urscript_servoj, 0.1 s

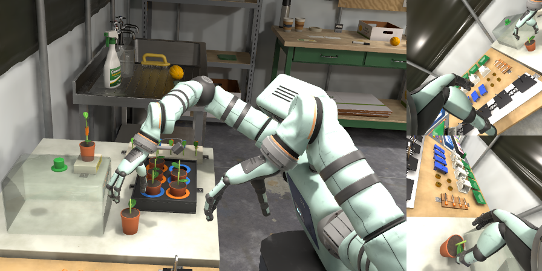R joints 129 58 -85 99 110 -71 61, 600 -33 113, 0 0 -100, 84 55 0, 64, tips 13 1 105, 18 77 106, 3 77 106. L joints 158 106 -79 119 154 -128 94, 410 304 277, 0 0 -100, -100 0 0, 81, tips 13 10 103, 18 -89 104, 3 -90 105. Torso joints 87. Base. Camera 584 955 704, -14 -91 -40, -99 13 7
servoj([2.2583, 1.0152, -1.4806, 1.7274, 1.9260, -1.2405, 1.0568]) # right
rq_move(53) # right
set_thumb([0.013, 0.001, 0.105]) # right
set_index([0.018, 0.077, 0.106]) # right
set_middle([0.003, 0.077, 0.106]) # right
servoj([2.7531, 1.8464, -1.3746, 2.0738, 2.6822, -2.2360, 1.6468]) # left
rq_move(0) # left
set_thumb([0.013, 0.010, 0.103]) # left
set_index([0.018, -0.089, 0.104]) # left
set_middle([0.003, -0.090, 0.105]) # left
set_torso([0.087])
set_base([0.000, 0.000, 0.0000])

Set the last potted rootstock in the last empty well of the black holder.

servoj([2.2521, 1.0185, -1.5120, 1.7500, 1.8856, -1.2000, 1.0704]) # right
set_index([0.018, 0.078, 0.106]) # right
set_middle([0.003, 0.078, 0.106]) # right
servoj([2.7513, 1.8468, -1.3753, 2.0750, 2.6797, -2.2330, 1.6450]) # left
set_base([0.000, 0.000, 0.0001])
